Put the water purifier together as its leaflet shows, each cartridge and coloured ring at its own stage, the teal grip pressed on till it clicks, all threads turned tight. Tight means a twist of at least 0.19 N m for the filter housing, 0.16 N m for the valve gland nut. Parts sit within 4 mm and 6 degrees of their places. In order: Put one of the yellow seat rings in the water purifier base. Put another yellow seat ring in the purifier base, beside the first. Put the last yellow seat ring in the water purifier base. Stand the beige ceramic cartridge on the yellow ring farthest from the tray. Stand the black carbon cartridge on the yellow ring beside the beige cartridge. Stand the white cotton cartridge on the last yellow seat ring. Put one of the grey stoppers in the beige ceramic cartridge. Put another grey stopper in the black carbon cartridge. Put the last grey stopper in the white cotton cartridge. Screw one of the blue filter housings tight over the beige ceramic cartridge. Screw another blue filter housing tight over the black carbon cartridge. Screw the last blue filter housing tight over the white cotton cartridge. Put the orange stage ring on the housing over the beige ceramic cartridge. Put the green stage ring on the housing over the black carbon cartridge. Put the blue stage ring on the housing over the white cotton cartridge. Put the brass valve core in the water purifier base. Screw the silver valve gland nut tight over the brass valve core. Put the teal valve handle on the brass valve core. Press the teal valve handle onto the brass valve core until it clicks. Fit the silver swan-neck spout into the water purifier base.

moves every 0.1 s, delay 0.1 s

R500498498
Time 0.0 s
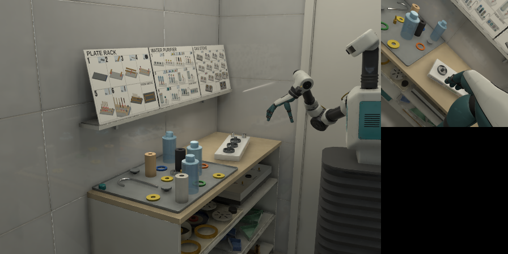C514 R616604709500600500406500534096t515488623i521606624m504606625r487607622l472604602e681611739

Rm500498500
Ri498500500m500481499r500489501l500498501
Ri496500500m500456485r500458494l502476507
Ri495500500m502444462r502436467l506446496
Rm502457456r503447447l507438468
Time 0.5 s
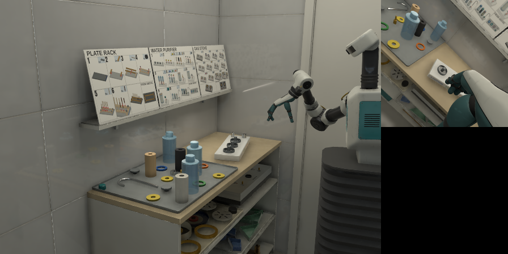C514 R616604709500600500406500534081t515488623i518606624m504563611r488565615l474579609e681611739

Ri498500500m502481467r502475452l504461454
Rl501488464
Rm500499493l501500483
Rm500500496l501500495
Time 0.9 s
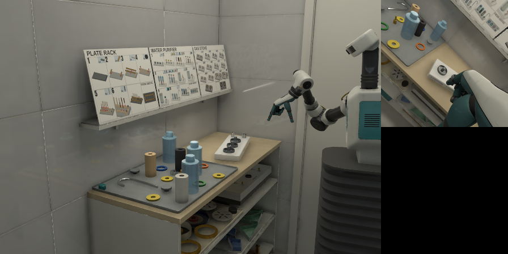C514 R616604709500600500406500534072t515488623i516605624m506544577r490540567l478539563e681611739

R500496498r500500499l501499497
R501490498l500500498e505490501
R501482498e507482500
R501474498e507475499
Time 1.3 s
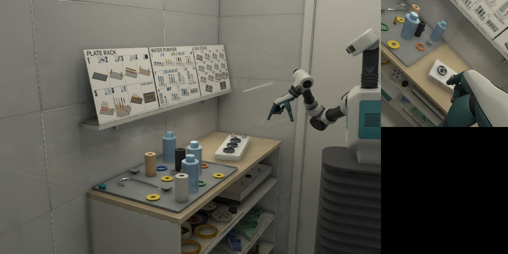C514 R616601709500600500406500534072t515488623i516605624m506544575r490540566l478539560e680608738

R501470498e503474498
R500469499e503473499
R499471499e504474499
R499474499e506475499
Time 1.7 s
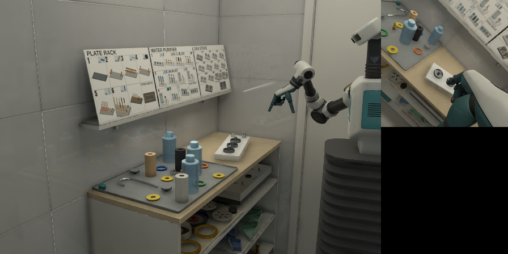C514 R617589709500600499406500534072t515488623i516605624m506544575r490540566l478539560e680598737

R500474498e506475499
R500475498e506476499
R499475498e505476499
R499477498e506477499
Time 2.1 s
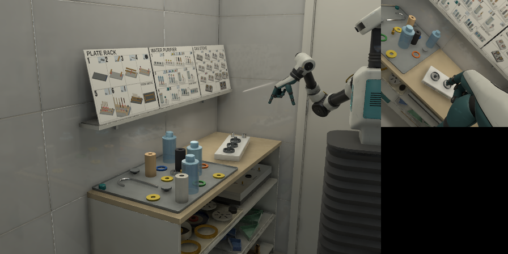C514 R617580709500600500406500534072t515488623i516605624m506544575r490540566l478539560e680588736

R499481498e510477500
R500488498e510484501
R500495499e508492502
hold
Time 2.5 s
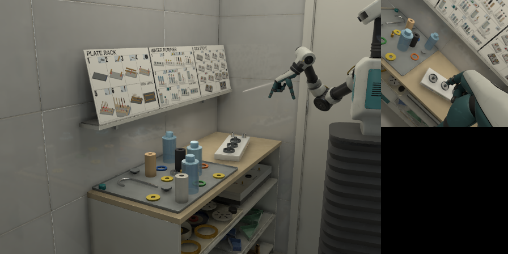C514 R616575709500600500406500534072t515488623i516605624m506544575r490540566l478539560e682582735

hold
hold
hold
hold
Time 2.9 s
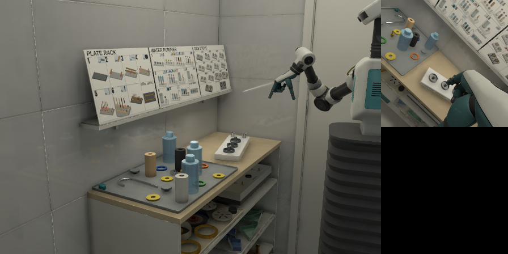C514 R616575710500600500406500534072t515488623i516605624m506544575r490540566l478539560e682583735

R500498497
R499498496499500501500
R498499495497500501500
R497499493496500502500
R496499491494501502500
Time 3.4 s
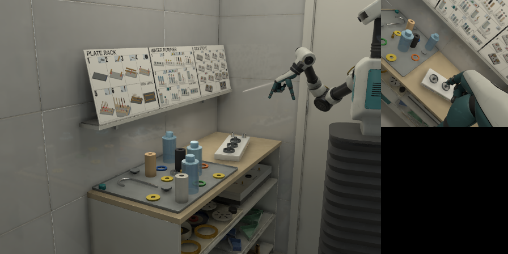C514 R616575708499600497406500534072t515488623i516605624m506544575r490540566l478539560e682583735

R494499488492501503500
R493500486490501504500
R493500483489501504500
R492499482487502504500
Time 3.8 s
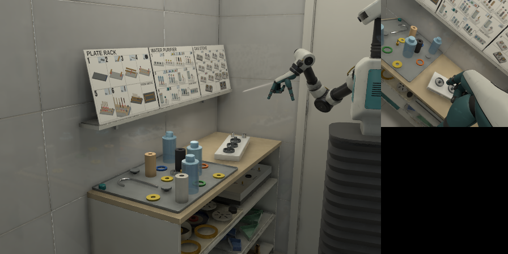C514 R613576704494599486406500535072t515488623i516605624m506544575r490540566l478539560e683585734

R491497479484502505500
R491497478482502505500
R491496476479503505500
R491494475477503504500
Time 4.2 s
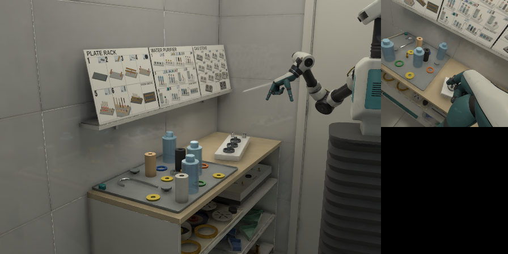C514 R610575695488593465407502537072t515488623i516605624m506544575r490540566l478539560e684588733

R492492473475504503500
R492489473473505503500
R492487474470505502500
R492484475467506501500
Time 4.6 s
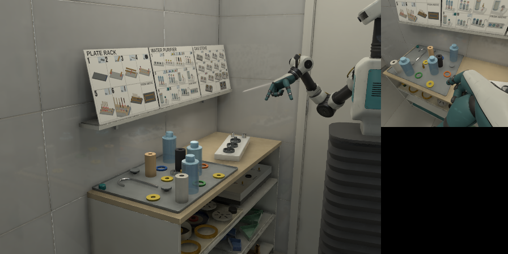C514 R607571684481574436409513541072t515488623i516605624m506544575r490540566l478539560e685591730

R493481477464506500500
R493478479462507498500
R493476484460507496500
R493474488457507495500
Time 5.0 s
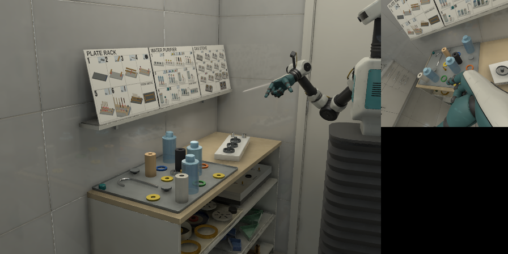C514 R604563675475535410413534537072t515488623i516605624m506544575r490540566l478539560e688596727

R494472494455507493500
R495472499453507491500
R497474503453505488500
R499477506452503486500
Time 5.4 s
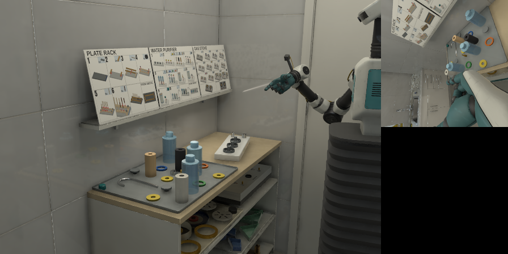C514 R601550673467479408422561515072t515488623i516605624m506544575r490540566l478539560e693601723

R501480508452500483500
R504483509451498481500
R507485509450494480500
R510486509449491479500
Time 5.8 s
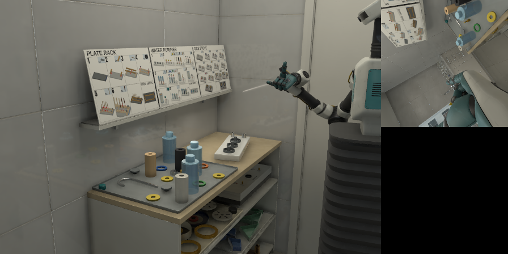C514 R602541678456436438440573468072t515488623i516605624m506544575r490540566l478539560e698605719

R511486511448487478500
R511487514447485477500
R509489519445483478500
R506493524445483479500
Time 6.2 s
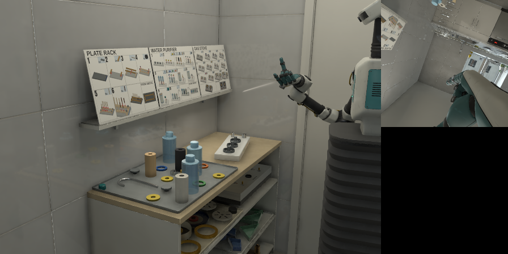C514 R605535686439423482471543415072t515488623i516605624m506544575r490540566l478539560e705609714

R502498527446483480500
R499503529446483479500
R497510529446482480500
R495517527445481480500
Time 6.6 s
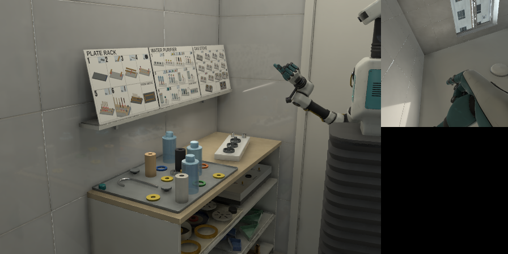C514 R605536699418446516497476403072t515488623i516605624m506544575r490540566l478539560e710611709

R493523524445480480500
R492528520446480480500
R491532517447481481500
R490537513447482481500
